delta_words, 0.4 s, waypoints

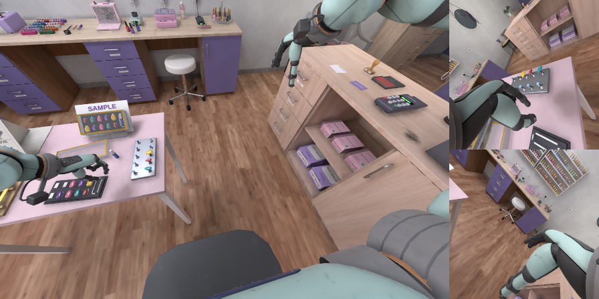R 163 205 396, 0 100 0, -23 0 97, 81, tips 13 -10 103, 18 89 104, 3 90 105. L -380 452 207, -1 100 -1, -53 -2 -85, 8, tips 13 -24 104, 17 -52 105, 5 -37 57. Base. Camera 528, 3 82 57, 100 -4 0

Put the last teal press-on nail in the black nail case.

R right 0 tipaway 0 L right 87 down 1 away 31 tipaway 1 ccw 26 close 1t500500500i501500500m500500500 B500500500
